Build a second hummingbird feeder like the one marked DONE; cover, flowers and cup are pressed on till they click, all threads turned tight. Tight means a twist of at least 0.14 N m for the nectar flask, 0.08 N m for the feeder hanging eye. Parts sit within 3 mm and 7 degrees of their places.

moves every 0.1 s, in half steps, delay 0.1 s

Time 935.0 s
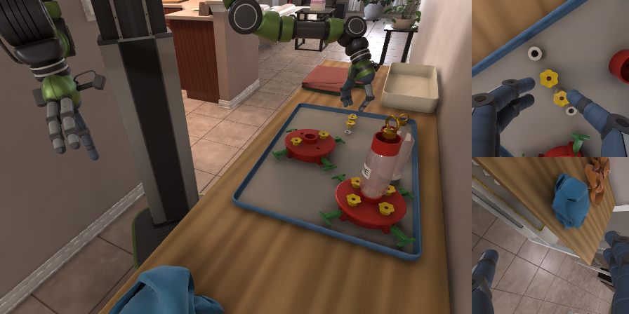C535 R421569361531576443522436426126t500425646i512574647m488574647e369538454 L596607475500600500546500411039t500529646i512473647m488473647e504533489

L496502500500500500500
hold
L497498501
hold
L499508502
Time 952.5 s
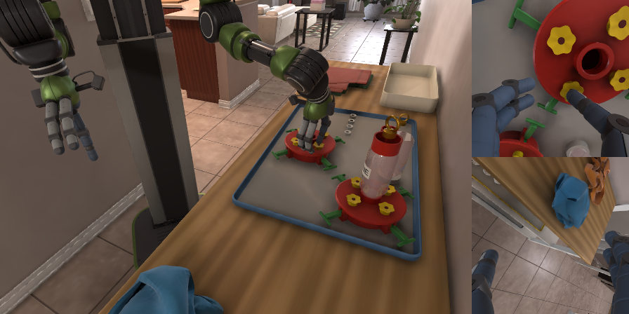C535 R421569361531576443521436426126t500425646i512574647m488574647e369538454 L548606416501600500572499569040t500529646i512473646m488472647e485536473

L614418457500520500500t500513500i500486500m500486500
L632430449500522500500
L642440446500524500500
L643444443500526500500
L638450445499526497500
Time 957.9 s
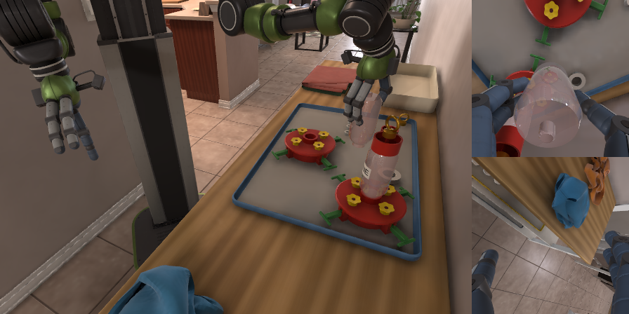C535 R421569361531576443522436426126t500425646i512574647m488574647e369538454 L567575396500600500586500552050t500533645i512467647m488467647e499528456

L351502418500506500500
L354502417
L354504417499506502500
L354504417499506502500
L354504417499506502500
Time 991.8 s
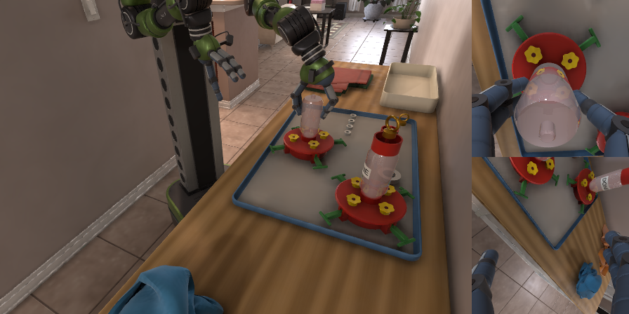C535 R489569434545576453539436434126t500425646i512574647m488574647e416538511 L549592435500600500581500441049t500532644i512466646m488466646e517528530

hold
hold
L500506504500504500500
hold
hold
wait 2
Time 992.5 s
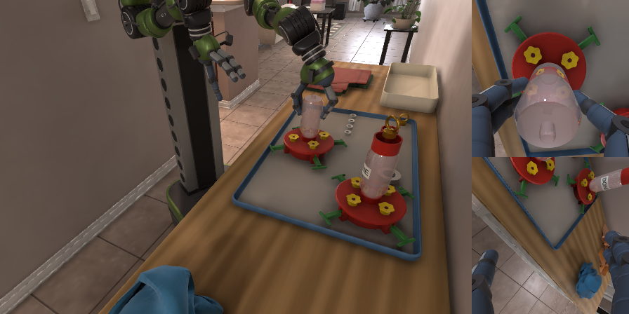C535 R489569434545576453539436434126t500425646i512574647m488574647e416538511 L549592435500600500578500437049t500532644i512466646m488466646e518528530

hold
L499504504t500489498i500509499m500509499
L498502506t500501500i500501500m500501500
Lt500501500i500499500m500499500
L499500504t500502500i500497500m500497500
L500488504t500503500i500496500m500496500
L499474504t500507500i500493500m500493500
L499452504t500509500m500495500
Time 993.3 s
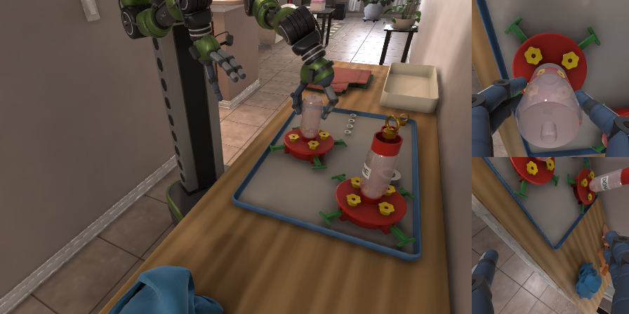C535 R489569433545576453539436434126t500425646i512574647m488574647e416538511 L549591435500600500577500437057t500536645i512463646m488463646e518529531

L499434502t500506501
L499426502
L499430502
L501452503
L501474503i500500501
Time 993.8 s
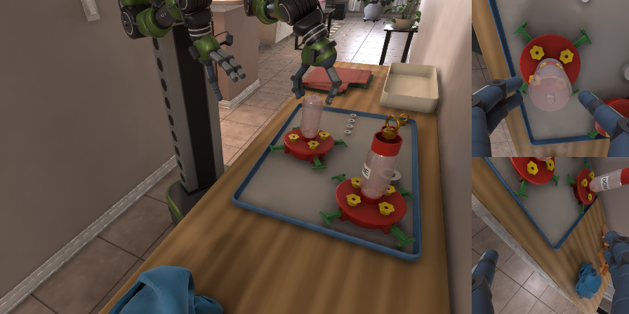C535 R489569434545576453539436434126t500425646i512574647m488574647e416538511 L549579435500600500577500436068t500544646i512458646m488459646e517529531

hold
hold
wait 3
L498500499
hold
L498500499
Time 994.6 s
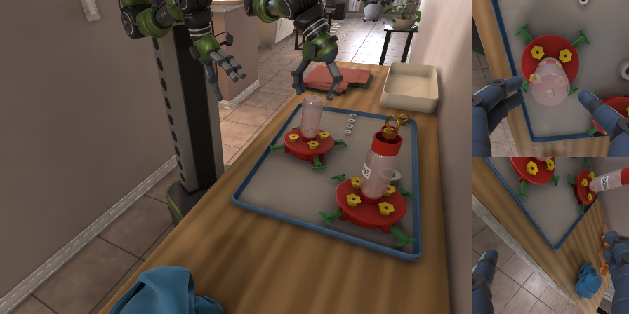C535 R489569434545576453539436434126t500425646i512574647m488574647e416538511 L549577435500600500577500436068t500544646i512458647m488459646e518529531

hold
hold
L505476504
L517454506500496500500t500499500m500501501
L557442513500488500500t500495499i500504499m500504500
L600448523500480500500t500499500i500501500m500501501
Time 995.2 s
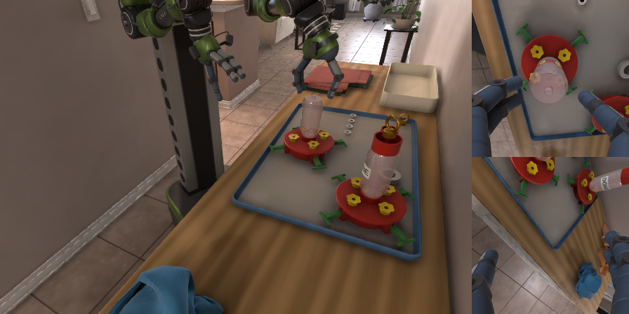C535 R489569434545576453539436434126t500425646i512574647m488574647e416538511 L550574435500600500577500437068t500543646i512458647m488458646e518528531

L637466532500472500500
L655482537500468500500i500499500m500499500
L661496539500468500500
L659504536500468500500
L659510536500470500500
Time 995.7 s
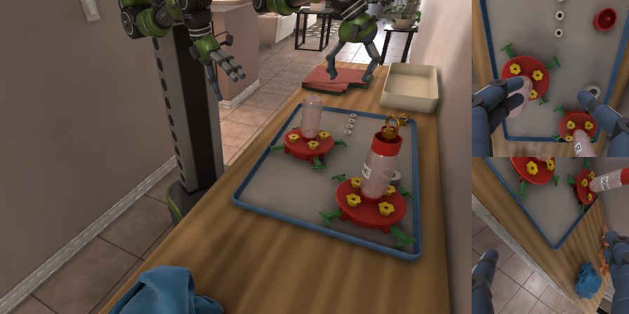C535 R489569434545576453539436434126t500425646i512574647m488574647e416538511 L576567441500600500588500452066t500542646i512459647m488460647e527526528

L657516538501470498500
L649520537501472498500
L637522534499474497500
L606518525498480499500
L574514519
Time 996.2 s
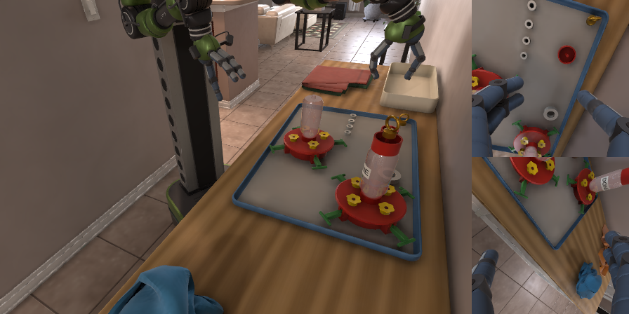C535 R489569434545576453539436434126t500425646i512574647m488574647e416538511 L608571448499600500596501472066t500542646i512459647m488460647e542518524

L539506510501494498500
L515502506
hold
hold
hold
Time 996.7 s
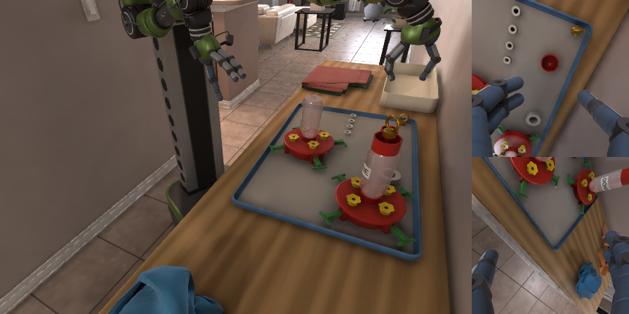C535 R489569434545576453539436434126t500425646i512574647m488574647e416538511 L619573450500600500597500477066t500542646i512459647m488460647e548515522

hold
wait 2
R497506501e503508497 L497504503e503504499
R497518501e503520497 L497516503e503518499
R497536501e503536497 L497534501e503534499
R499550502e501548498 L499550502e503544497
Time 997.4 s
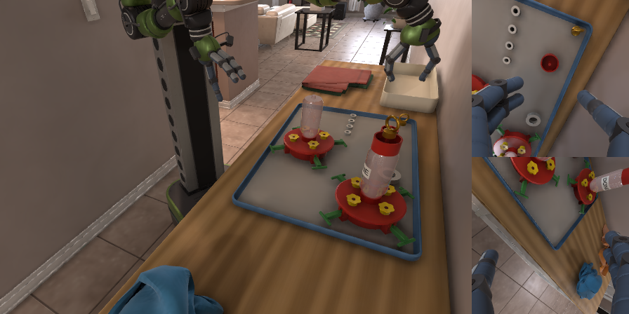C535 R489570434545576453539436434126t500425646i512574647m488574647e416539511 L618574450500600500597500477066t500542646i512459647m488460647e548516522

R499564502e500552500 L499562502e503550497
R499562502e500554500 L499562502e503550497
R497560501e500554500 L499560502e503550499
R497554501e501554498 L497554501e503550497
R497552501e503554499 L497552501e503550499
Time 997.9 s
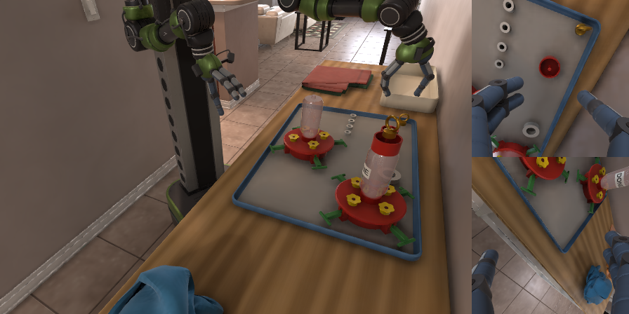C535 R489582434545576453539436434126t500425646i512574647m488574647e416549512 L618587450500600501597500477066t500542646i512459647m488460647e548526522

R499552502e503554497 L497550501e503550499
R499550502e503554497 L499548502e503550499
R499552502e503554497 L499550502e503550499
R497550501e503554497 L499550502e503550499
R497550501e503554497 L497550501e503552499
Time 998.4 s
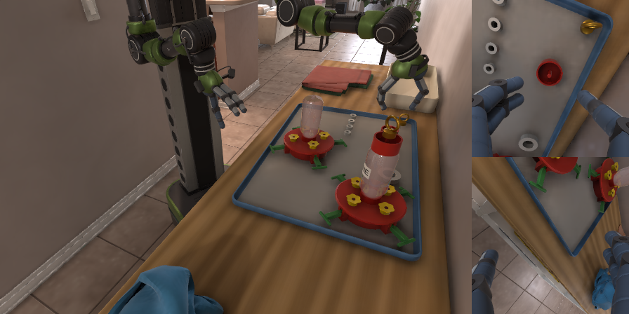C535 R489594434545576453539436434126t500425646i512574647m488574647e416560512 L618598450500600500597500477066t500542646i512459647m488460647e548537522

R497548501e503554497 L497548501e503552499
R499544502e504554495 L497542501e501552498
R499532502e504546495 L497530501e503542499
R499516502
hold
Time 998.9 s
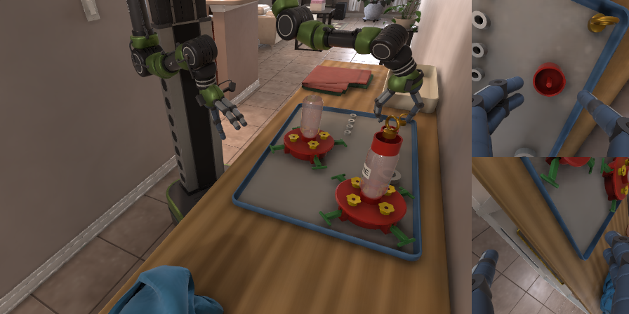C535 R489604434545576453539436434126t500425646i512574647m488574647e416572511 L618608450500600500597500477066t500542646i512459647m488460647e548549522

hold
hold
L499512502
L499524502
L499542502
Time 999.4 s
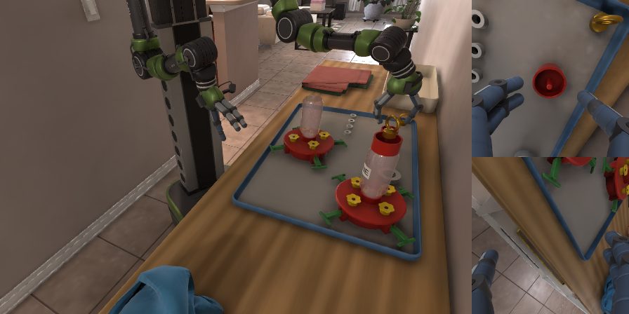C535 R489604434545576453539436434126t500425646i512574647m488574647e416573511 L618609450500600500597500477066t500542646i512459647m488460647e548550522

L499550502
L497548501
L497536503498500499500t500496500i500504500m500504500
L497520503t500495500i500505500m500505500
L497508503498498499500t500495500i500505500m500505500
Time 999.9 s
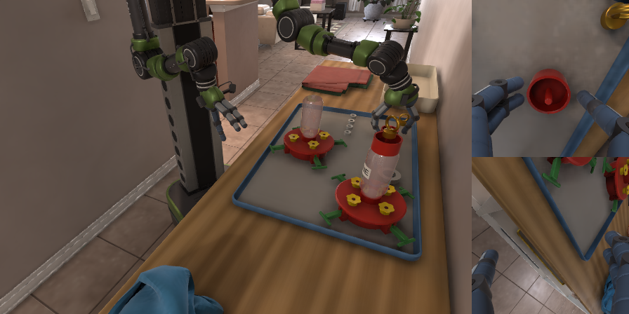C535 R489604434545576453539436434126t500425646i512574647m488574647e416573511 L618618450500600500597500477063t500541646i512461647m488461647e548549521

L499502502t500495500i500505500m500505500
Lt500495500i500505500m500505500
Lt500495500i500505500m500505500
Lt500495500i500505500m500505500
Lt500495500i500505500m500505500
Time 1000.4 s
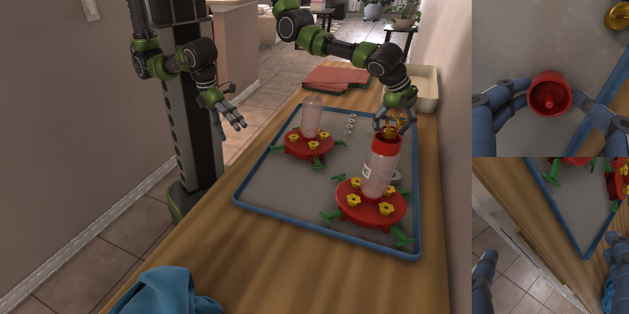C535 R489604434545576453539436434126t500425646i512574647m488574647e416573511 L618619450500600500598500478049t500534646i512468647m488468647e548549521

Lt500500499i500501500m500500499
Lt500487497i500509498m500509498
Lt500474491i500519495m500519495
Lt500465486i500527492m500527492
Li500527491
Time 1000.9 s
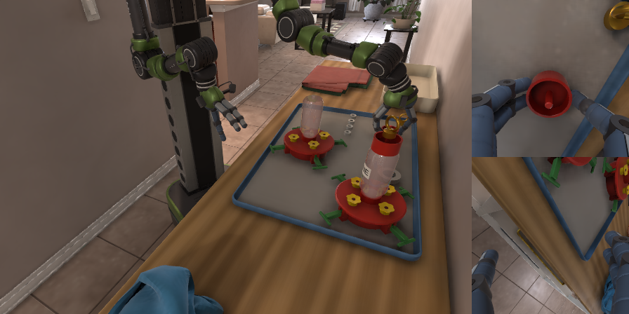C535 R489604434545576453539436434126t500425646i512574647m488574647e416573511 L618619450500600500598500478044t500530645i512469646m488469646e548549521

Li500528491m500529491
Lt500469488
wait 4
L497496501
hold
hold
hold
L496476500
L491454501499500502500
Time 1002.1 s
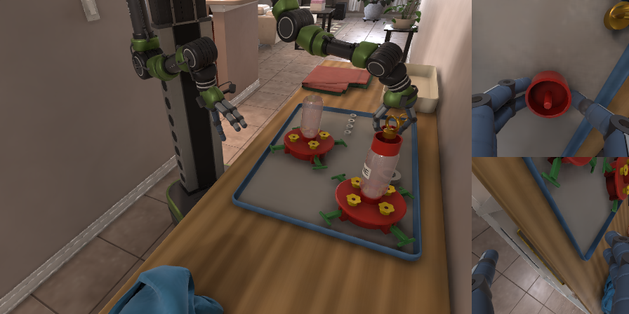C535 R489604434545576453539436434126t500425646i512574647m488574647e416573511 L618619450500600500598500478043t500529644i512470646m488469646e548549521

L468422494499496502500
L438402489501490503500
L406396482501486503500
L386402479501482503500
L375410474501482503500
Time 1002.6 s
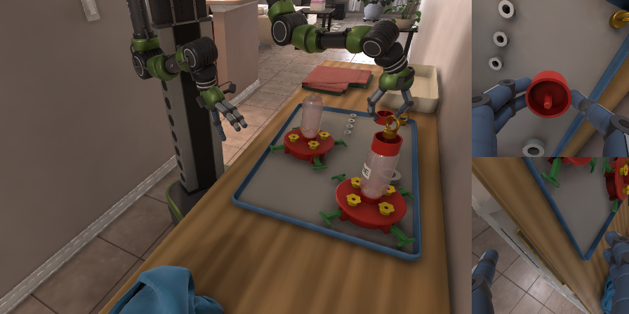C535 R489604434545576453539436434126t500425646i512574647m488574647e416573511 L608602448499600499599501484043t500529644i512470646m488469646e543552522

L371414473501480503500
L371414473501480503500
L373414474501480503500
L372414476503482503500
L372414476503482503500
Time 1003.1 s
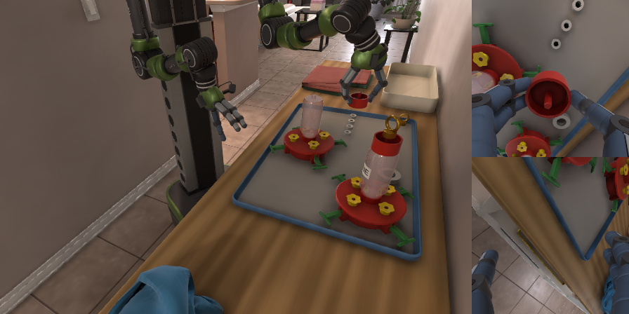C535 R489604434545576453539436434126t500425646i512574647m488574647e416573511 L582584442498600499600502497043t500529644i512470646m488469646e533554519

L371414475501484503500
L373418474497484501500
L379440476492484499500
L394464480490486498500
L428494488498490499500
